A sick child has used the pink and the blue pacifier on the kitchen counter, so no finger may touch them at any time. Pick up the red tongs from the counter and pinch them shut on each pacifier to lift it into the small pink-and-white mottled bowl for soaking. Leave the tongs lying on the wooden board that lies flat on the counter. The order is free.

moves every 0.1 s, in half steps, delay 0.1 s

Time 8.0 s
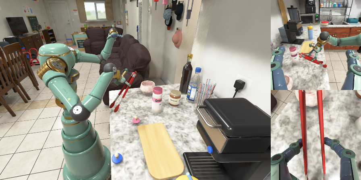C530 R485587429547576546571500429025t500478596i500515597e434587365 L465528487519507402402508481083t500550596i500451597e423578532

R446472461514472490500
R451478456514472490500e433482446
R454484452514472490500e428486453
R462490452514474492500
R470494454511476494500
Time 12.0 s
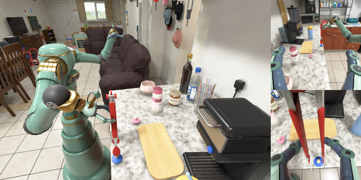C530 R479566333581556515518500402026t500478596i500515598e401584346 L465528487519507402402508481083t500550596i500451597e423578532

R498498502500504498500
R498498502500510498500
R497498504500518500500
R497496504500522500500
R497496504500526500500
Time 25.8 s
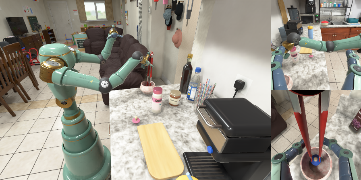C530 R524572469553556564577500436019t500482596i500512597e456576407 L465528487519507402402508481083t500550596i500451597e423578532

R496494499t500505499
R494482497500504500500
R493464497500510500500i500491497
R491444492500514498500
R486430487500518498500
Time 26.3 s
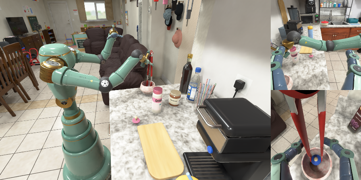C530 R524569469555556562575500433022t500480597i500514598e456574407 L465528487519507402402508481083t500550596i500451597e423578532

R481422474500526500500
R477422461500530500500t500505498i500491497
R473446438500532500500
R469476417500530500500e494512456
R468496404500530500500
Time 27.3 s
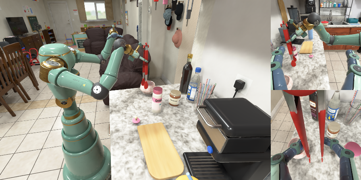C530 R512552434578556528534500406024t500479596i500514598e453573386 L465528487519507402402508481083t500550596i500451597e423578532

R469506406498528500500e469506439
R469506406498528500500e463494430
R467510406500528500500e456498432
R467518408502528500500e451504438
R467526416500526502500e449506445
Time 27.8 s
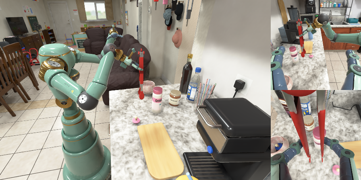C530 R504554408583555507508500400024t500479596i500514598e444575368 L465528487519507402402508481083t500550596i500451597e423578532

R472528425500524502500
R478528443500520500500
R484528456500516500500
R488524467500512500500
R488520475500510500500
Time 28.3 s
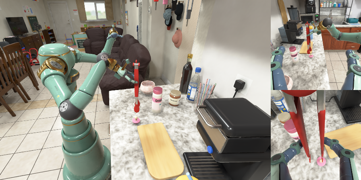C530 R499562390582556490488500401024t500479596i500514598e431576355 L465528487519507402402508481083t500550596i500451597e423578532

R492510486
hold
hold
hold
R496498501
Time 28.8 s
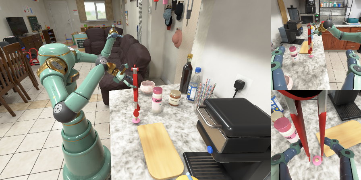C530 R498565386582556486484500401024t500479596i500514598e428576353 L465528487519507402402508481083t500550596i500451597e423578532

R496500501
R496512499
R496522497
R494526497
R496524499
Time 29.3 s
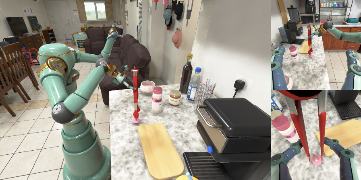C530 R497568386582556486484500401024t500479596i500514598e426577352 L465528487519507402402508481083t500550596i500451597e423578532

R496522499
R496518499
R496510499
hold
hold
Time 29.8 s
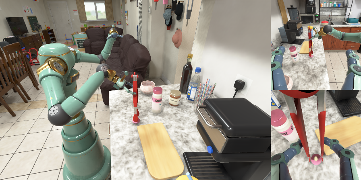C530 R497573386582556486484500401024t500479596i500514598e423578351 L465528487519507402402508481083t500550596i500451597e423578532

R498498502
Rt500508499i500488496
Rt500515496i500479490
Rt500521492i500471483
Rt500521491i500472482
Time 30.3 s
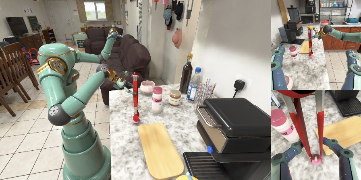C530 R497574386582556486484500401016t500482596i500510596e423578351 L465528487519507402402508481083t500550596i500451597e423578532

Rt500519492i500475485
hold
hold
Ri500475484
hold
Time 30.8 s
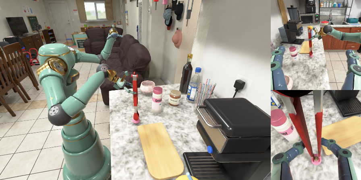C530 R497574386582556486484500401014t500484596i500509596e423578351 L465528487519507402402508481083t500550596i500451597e423578532

R497498504
hold
hold
hold
R498480508500498498500
R501462518500494498500
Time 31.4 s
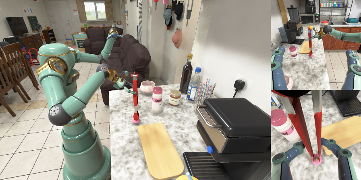C530 R497573386582556487484500401014t500484596i500509596e423578351 L465528487519507402402508481083t500550596i500451597e423578532

R505442527500488500500
R509430536500484500500
R514420552500482500500
R518422567500480500500
R521438583500478498500
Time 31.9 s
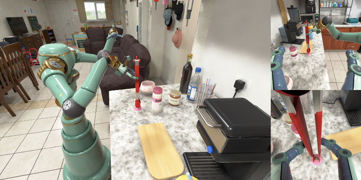C530 R501557397583556497497500400014t500484596i500509596e435575358 L465528487519507402402508481083t500550596i500451597e423578532

R525456594500478498500e560472560
R528476599500480500500
R527488601500480500500
R529494603500480498500
R529496605500480498500
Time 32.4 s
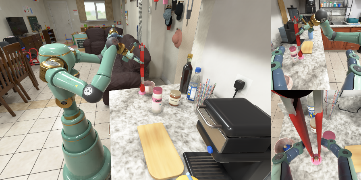C530 R508549423582556513516500401014t500484596i500509596e450569375 L465528487519507402402508481083t500550596i500451597e423578532

R529496605500480500500
R527496603500480500500
R526498597500482500500
R523500590500482500500
R520504575500484500500
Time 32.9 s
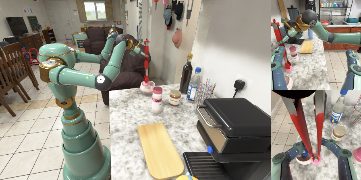C530 R516549450578556527533500406014t500484596i500509596e457565394 L465528487519507402402508481083t500550596i500451597e423578532

R515508558500488498500e505500550
R512510543502492498500
R508510532502494500500
R503506517500496500500
hold
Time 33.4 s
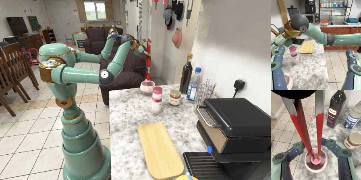C530 R520551464576556534542500409014t500484596i500509596e459564406 L465528488519507402402508481083t500550596i500451597e423578532

hold
hold
hold
hold
R497498495
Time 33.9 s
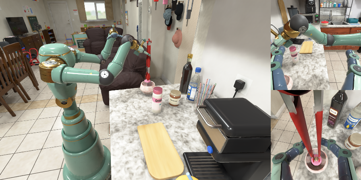C530 R520551464576556535542500409014t500484596i500509596e459564406 L465528487519507402402508481083t500550596i500451597e423578532

hold
hold
hold
hold
hold
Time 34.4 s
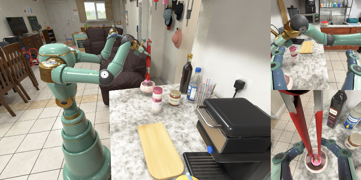C530 R520551464576556535542500409014t500484596i500509596e459564406 L465528487519507402402508481083t500550596i500451597e423578532

hold
hold
hold
R495516495
R493536495
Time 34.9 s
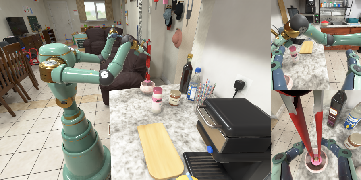C530 R520552464576555535542500409014t500484596i500509596e459564406 L465528487519507402402508481083t500550596i500451597e423578532

R493550493
R493556493
R491550492
R493540493
R493532495
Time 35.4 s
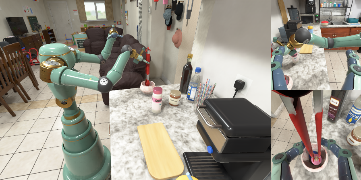C530 R519565463576555535542500409014t500484596i500509596e457572402 L465528487519507402402508481083t500550596i500451597e423578532

R495524495
R497512495
R496502497
hold
hold
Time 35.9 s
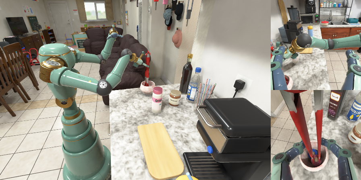C530 R518570462576555535542500409014t500484596i500509596e456575400 L465528487519507402402508481083t500550596i500451597e423578532

hold
hold
Rt500514495i500480489
Rt500511496i500484492
Rt500509497i500486494
Rt500507498i500489495
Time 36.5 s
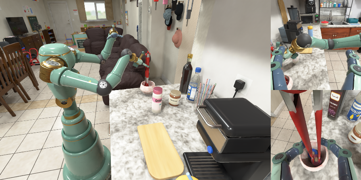C530 R518570462576556535542500409014t500484596i500509596e456575400 L465528487519507402402508481083t500550596i500451597e423578532

Rt500506498i500490496
Rt500506499i500491497
Rt500505499i500493497
Ri500493497
hold
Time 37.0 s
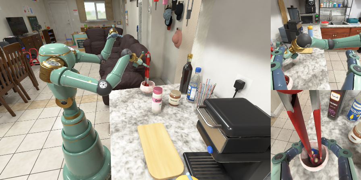C530 R518570462576556535542500409019t500481597i500511597e456575400 L465528487519507402402508481083t500550596i500451597e423578532

Rt500506498
hold
R500488500500504500500
R503472505500510500500i500491497
R504452509500518500500
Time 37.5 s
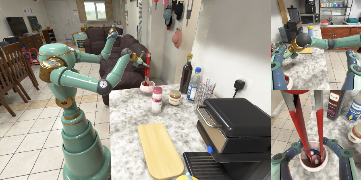C530 R519568462576556533540500408021t500480597i500512597e456575400 L465528487519507402402508481083t500550596i500451597e423578532

R504436511500524500500e516440534
R499428506500530500500e513424525
R493430493500536500500e509420518
R484448468500538500500e504436499
R475472442500538500500e500456469
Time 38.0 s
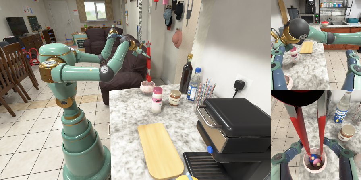C530 R519552463582556512515500401022t500480597i500513598e459559407 L465528488519507402402508481083t500550596i500451597e423578532

R466490424500538500500e497464451
R461498415500538500500e492466437
R458502412500538500500e488462437 Le500498500
R458502412500538500500e483460440
R462504413500540500500e480460445
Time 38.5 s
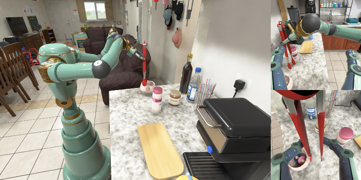C530 R510551442581556483480500402022t500480597i500513598e458548393 L465528487519507402402508481083t500550596i500451597e423578532

R466504412500540500500e477462449
R475504410500538500500e475462452
R481504409500538500500e472462456
R489504410500538500500e471462462
R495504409500538500500e472464468
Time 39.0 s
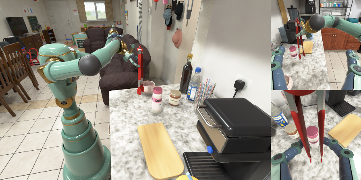C530 R504552417570555455447500415022t500480597i500513598e451538379 L465528487519507402402508481083t500550596i500451597e423578532

R503506411500538500500e478474477
R508510414500538500500e487492483
R512518417500538500500
R516528419500538500500
R514540427500538500500
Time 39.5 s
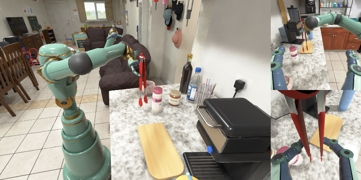C530 R506556394551556434421500439022t500480597i500513598e446533372 L465528487519507402402508481083t500550596i500451597e423578532

R512548437500536500500
R509546451500530500500
R504542466500524500500
R503536476500518498500
R502530480500516500500
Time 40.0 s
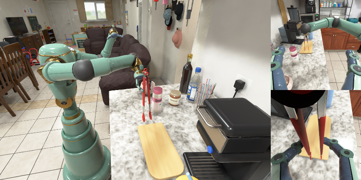C530 R509568380530556423407500464022t500480597i500513598e448540372 L465528487519507402402508481083t500550596i500451597e423578532

R501518486500510500500
hold
R496500499
hold
hold
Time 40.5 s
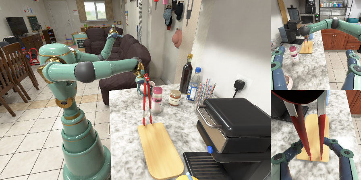C530 R510572377526556421405500469022t500480597i500513598e449542372 L465528487519507402402508481083t500550596i500451597e423578532

hold
hold
R497496504
hold
hold
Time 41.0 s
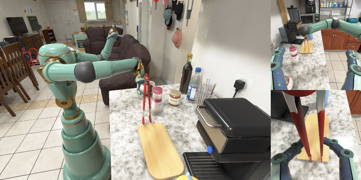C530 R510572378526556421405500469022t500480597i500513598e449542372 L465528487519507402402508481083t500550596i500451597e423578532

R496500499
R497506495500502500500
R496512489
R499508485
R499502482502498498500
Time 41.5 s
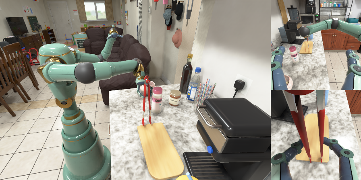C530 R510574376525556421405500470022t500480597i500513598e449543372 L465528487519507402402508481083t500550596i500451597e423578532

R506498471504496499500
R510498457504496501500
R513502441506496501500
R518506430508494500500
R522516417511492498500
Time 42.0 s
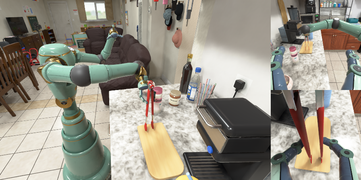C530 R513574365527559424406501467021t500481596i500513597e446544368 L465528487519507402402508481083t500550596i500451597e423578532

R523528411513492496500
R523538415515492497500
R519544424515494495500
R517552434514496492500
R513560441514498492500
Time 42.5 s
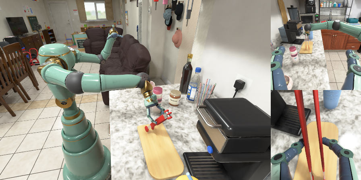C530 R520583343534567434408509462020t500481596i500512597e443549362 L465528487519507402402508481083t500550596i500451597e423578532

R511566451516500493500
R507570463516502491500
R501574484514502490500
R496576501514504492500
R493570513514506492500
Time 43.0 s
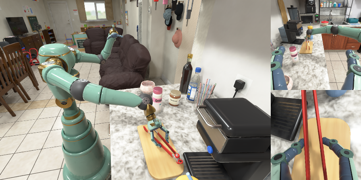C530 R523603334538573443409520465021t500481596i500512597e444557364 L465528487519507402402508481083t500550596i500451597e423578532

R491558515511506494500
R491540515509506498500
R494524511504504499500
R495510507
hold
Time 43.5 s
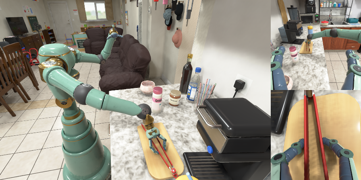C530 R522615336538576447408526471021t500481596i500512597e445564366 L465528487519507402402508481083t500550596i500451597e423578532

hold
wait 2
Rt500505499i500490496
R495496503
hold
hold
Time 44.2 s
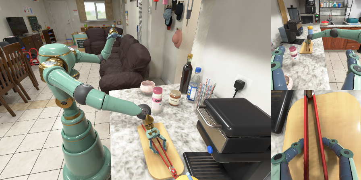C530 R522616337538576447408526471021t500480597i500512597e445564366 L465528487519507402402508481083t500550596i500451597e423578532

hold
Rt500503500i500495499
Rt500501500i500499500
Rt500498500i500502500
Rt500497499i500503499
Rt500493499i500513499
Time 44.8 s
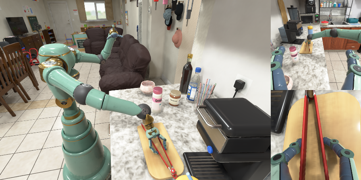C530 R522615337538576447408526471028t500476597i500515598e445564366 L465528487519507402402508481083t500550596i500451597e423578532

Rt500493499i500514498
Rt500494499
Rt500499500i500504500
Rt500505500
Ri500498500
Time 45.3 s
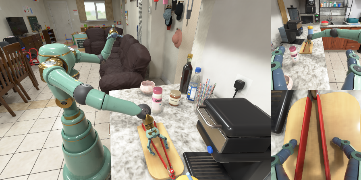C530 R522615337538576447408526471051t500467596i500529596e445564366 L465528487519507402402508481083t500550596i500451597e423578532

Ri500498500
hold
Rt500502500
R493488505t500488500i500513500
R490474510t500482499i500516500
R485458515t500484499
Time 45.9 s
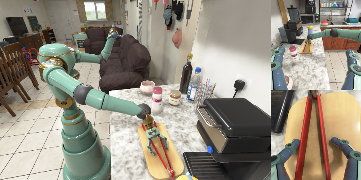C530 R522615337538576447408526471048t500470597i500529597e445563365 L465528487519507402402508481083t500550596i500451597e423578532

R481440523t500494499e484464477
R478428530e478460475
R473422535t500502501e476464475
R473426535e481468482
R475438532
